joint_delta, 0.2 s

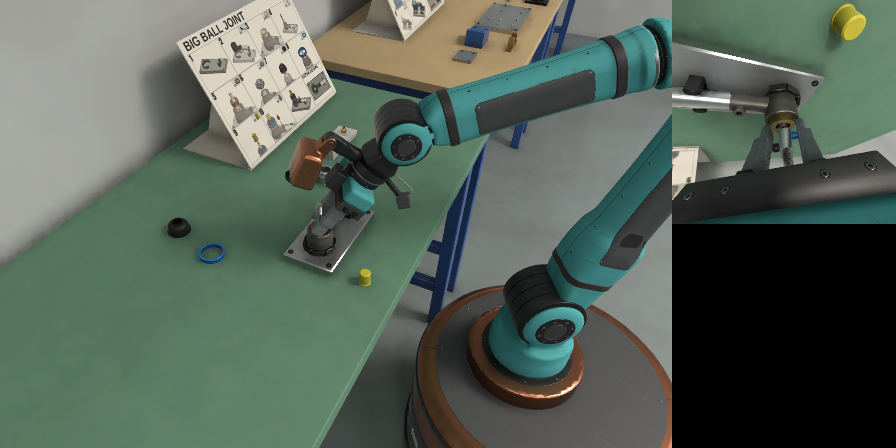R joints -37 -23 132 0 35 0, 437 287 892, 47 36 -80, -61 79 0, 32. Camera 12 867 1506, 42 -63 -65, -83 -56 1

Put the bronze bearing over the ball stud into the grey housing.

R499500500500500501512
